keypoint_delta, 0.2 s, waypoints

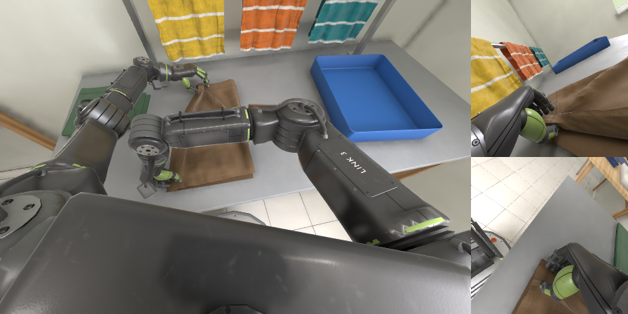R -196 477 165, 34 94 5, -93 34 -14, 26, tips 15 26 124, 21 67 125, 4 67 125, -13 68 121, -27 69 109. L -142 475 593, 52 85 9, -78 51 -35, 27, tips 15 -26 124, 21 -67 125, 4 -68 125, -13 -68 122, -27 -69 109. Base. Head 10 62. Camera 506, 0 88 47, 100 0 0

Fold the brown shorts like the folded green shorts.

R500500500504498501496502499t500500500m500500500r501500500l500500500 L499500500503498501496502498t500500500i500500500m500499500r501501500l499500500 B500500500
